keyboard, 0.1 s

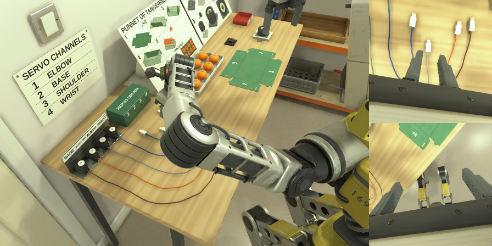R 306 431 854, 0 100 0, 89 0 45, 110. L -81 609 644, -29 94 17, 57 3 82, 28. Base. Camera 711, -3 72 69, 100 4 0

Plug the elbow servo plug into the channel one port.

L> a2 f12 w1 i1 q3 j1
